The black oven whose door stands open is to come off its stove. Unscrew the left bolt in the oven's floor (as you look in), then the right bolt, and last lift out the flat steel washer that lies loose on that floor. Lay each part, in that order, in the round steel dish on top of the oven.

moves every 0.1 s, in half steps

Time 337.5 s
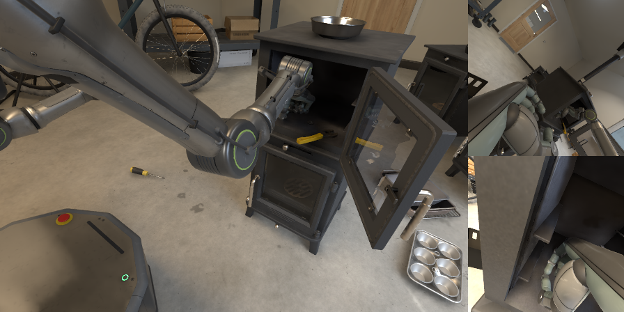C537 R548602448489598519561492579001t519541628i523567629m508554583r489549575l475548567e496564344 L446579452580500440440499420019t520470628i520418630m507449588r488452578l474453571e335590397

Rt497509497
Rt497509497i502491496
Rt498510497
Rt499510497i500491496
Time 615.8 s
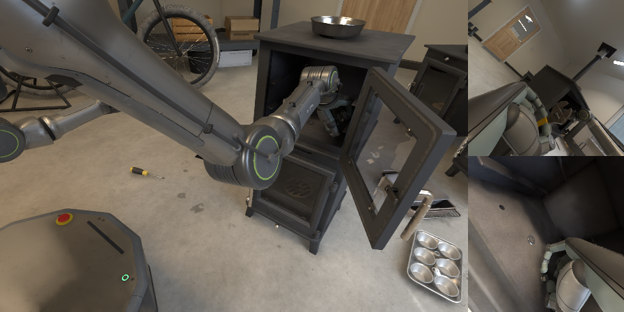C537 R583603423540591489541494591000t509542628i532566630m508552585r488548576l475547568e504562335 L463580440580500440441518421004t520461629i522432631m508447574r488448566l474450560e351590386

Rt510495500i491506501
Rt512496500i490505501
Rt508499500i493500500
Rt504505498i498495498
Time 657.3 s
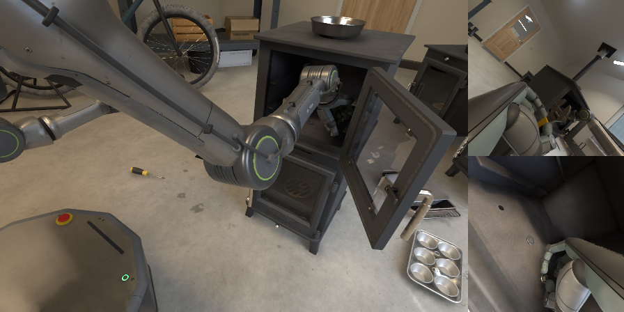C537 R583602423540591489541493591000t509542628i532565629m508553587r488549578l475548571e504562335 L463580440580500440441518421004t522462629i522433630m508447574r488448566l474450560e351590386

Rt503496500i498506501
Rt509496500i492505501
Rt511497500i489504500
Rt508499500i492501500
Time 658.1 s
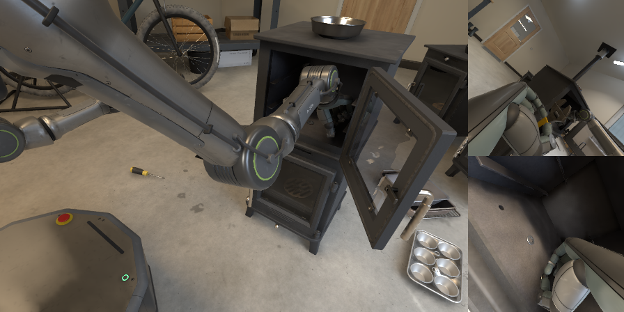C537 R583602423540591489541493591002t522540627i522568630m508553587r488549578l475548571e504562335 L463580439580500440441518421004t522462629i522433630m508447574r488448566l474450560e351590386

hold
Rt498509496
Rt497509496i502491495
Rt497510496i503491496
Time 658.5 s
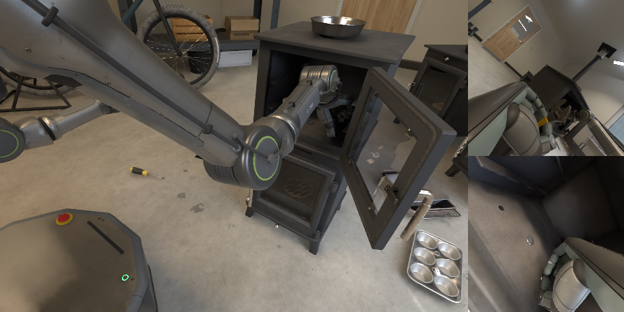C537 R583602423540591489541493591001t520541628i523567630m508553587r488549578l475548571e504562335 L463580439580500440441518421004t522462629i522433630m508447574r488448566l474450560e351590386

Rt497511496
Rt497511497i502490496
hold
Rt498511496i499491496
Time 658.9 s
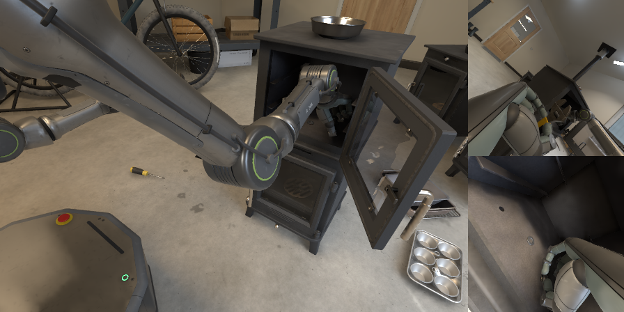C537 R582602423540591489541493591000t515542628i529564630m508553587r488549578l475548571e504562335 L463580439580500440441518421004t522462629i522433630m508447574r488448566l474450560e351590386

Rt495502499i502500499
Rt493500499i504503500
Rt495498499
Rt501496500i501506501
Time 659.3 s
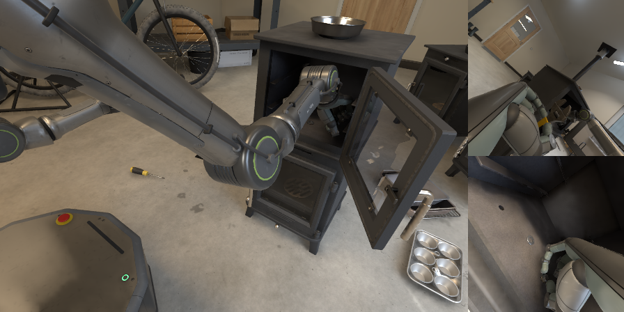C537 R583602423540591489541493591000t509541627i532566629m508553587r488549578l475548571e504562335 L463580440580500440441518421004t522462629i522433630m508447574r488448566l474450560e351590386

Rt507496500i495506501 Lt501476486
Rt511496500i491505500
Rt510497500i491503500
Rt506501499i495498499
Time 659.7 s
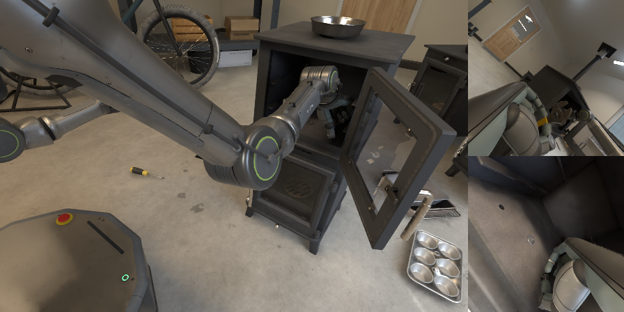C537 R583603422540591489541493591008t521537627i522572630m508553587r488549578l475548571e504562335 L463580440580500440441518421004t520461629i522432631m508447574r488448566l474450560e351590386

Rt502507498i499493498
Rt501511497i502489497
Rt499509498i502490497
hold
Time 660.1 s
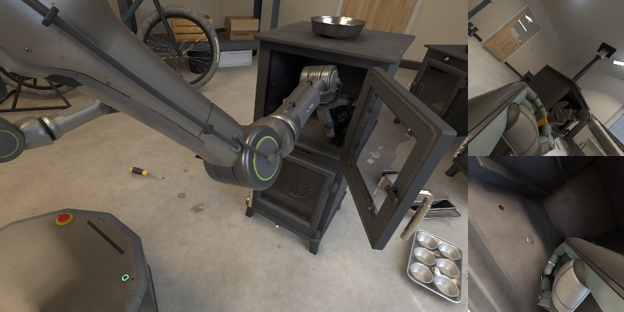C537 R583602423540591489541493591002t521540628i523567630m508553587r488549578l475548571e504562335 L463580439580500440441518421004t520461628i522432631m508447574r488448566l474450560e351590386

Rt498509496
Rt498509496i502491496
Rt497510496
Rt497511496i503490496
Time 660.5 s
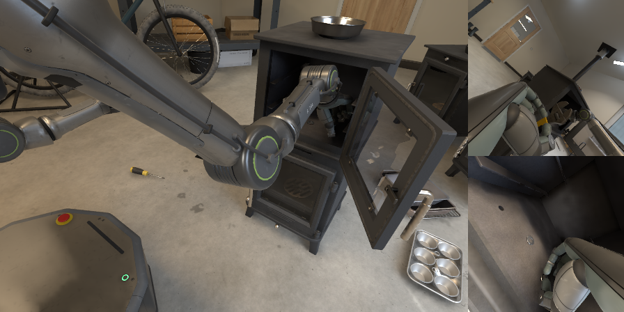C537 R583602423540591489541493591001t519541628i524567630m508553587r488549578l475548571e504562335 L463580439580500440441518421004t520461628i522432631m508447574r488448566l474450560e351590386

Rt497511496
Rt498512496
Ri499491496
Rt496502499i502499500
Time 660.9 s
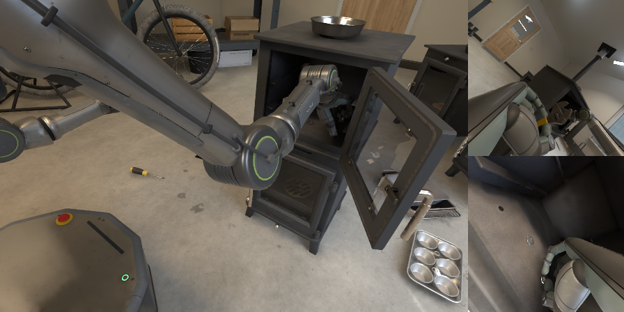C537 R583602423540591489541493591000t514542628i529564630m508553587r488549578l475548571e504562335 L463580439580500440441518421004t520461628i522432631m508447574r488448566l474450560e351590386

Rt495500499i504501500
Rt495498499i504503500
Rt499496500i502505501
Rt504496500i497507501
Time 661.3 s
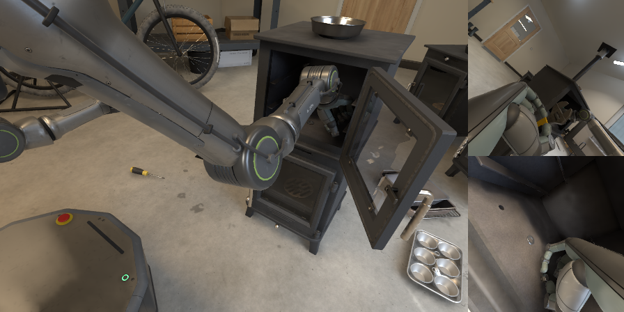C537 R583603422540591489541493591002t509540628i532567630m508553587r488549578l475548571e504562335 L463580440580500440441518421004t520461628i522432631m508447574r488448566l474450560e351590386

Rt510496500i492506501
Rt511497500i490503500
Rt508500500i493500500
Rt504504498i498495498
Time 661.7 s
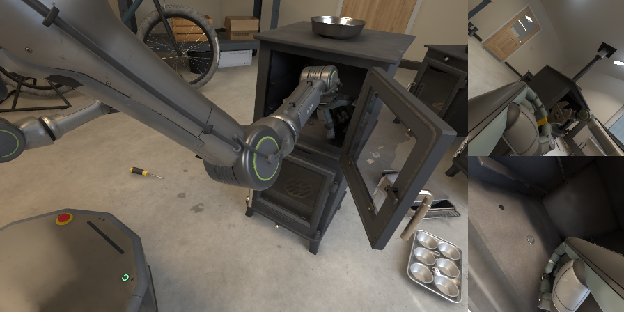C537 R583603422540591489541493591006t521538628i522571630m508553587r488549578l475548571e504562335 L463580440580500440441518421004t520461628i522432631m508447574r488448566l474450560e351590386

Rt501509497i501490497
Rt501511497i502489497
Rt498508498i501491497
Rt498509497
